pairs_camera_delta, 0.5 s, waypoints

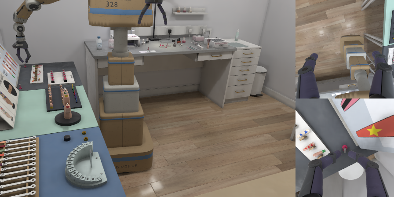R -901 -276 1869, -5 90 43, -97 -15 20, 15, tips 0 -16 146, 0 16 146. L 27 -421 1405, -5 90 43, -98 4 -19, 126, tips 0 75 146, 0 -74 147. Base. Camera 1412, 5 -90 -43

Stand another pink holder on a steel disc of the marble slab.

R: position x=-2 y=+15 z=+8 rotation rx=+0.0 ry=-2.0 rz=-0.7 grip=-7 thumb thumb_x=+0 thumb_y=+4 thumb_z=+0 index index_x=+0 index_y=-4 index_z=+0 | L: position x=-1 y=+0 z=+0 rotation rx=-0.1 ry=+0.0 rz=+0.1 | base forward=+0 left=+0 turn_left=+0.1
